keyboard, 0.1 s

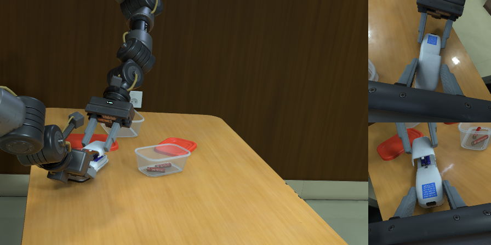R -187 456 1095, 22 54 81, 97 0 -26, 53. L -163 419 1183, -20 64 -74, -97 0 26, 46. Camera 474, 3 28 96, 99 -11 0

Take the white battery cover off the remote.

R> x10 L> d2 r2 s3 x10
